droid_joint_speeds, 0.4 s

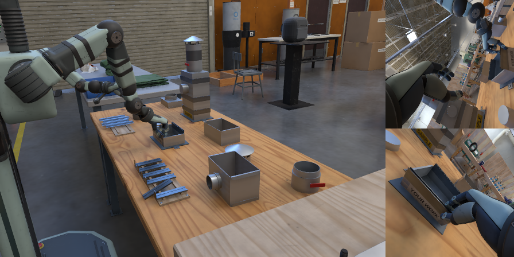R joints 120 -9 22 108 21 31 15, 523 -53 53, 10 7 -99, 99 5 10, 3, tips 13 30 105, 20 46 105, 7 45 105, -9 36 47. L joints 121 79 14 124 -38 -8 -131, 470 215 188, 73 -38 -57, -24 64 -73, 36, tips 13 -15 105, 20 -63 105, 6 -63 105, -9 -34 55. Torso joints 677. Base. Camera 134 -1212 521, 40 85 -34, 90 -44 -4

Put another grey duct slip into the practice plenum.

[0.17, 0.04, 0.04, 0.10, 0.01, -0.08, 0.00, 0.79, 0.000, -0.016, -0.002, 0.000, 0.018, 0.000, -0.003, 0.022, 0.001, 0.000, -0.005, 0.013, 0.00, 0.00, 0.00, 0.00, 0.00, 0.00, 0.00, 0.55, 0.000, 0.000, 0.000, 0.000, 0.000, 0.000, 0.000, 0.000, 0.000, 0.000, 0.000, 0.000, 0.000, 0.000, 0.000, 0.000]
